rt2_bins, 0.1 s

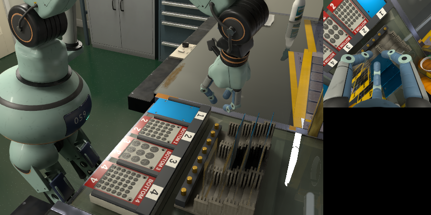R 522 -4 999, -11 31 -94, 97 26 -3, 25, tips 0 -20 147, 18 10 147, -18 10 147. Base. Camera 613 -677 1428, -29 77 -57, 93 36 1

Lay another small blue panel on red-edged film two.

0 138 122 128 146 124 113 210 128 128 128 128 128 128 128 128 128 128 128 128
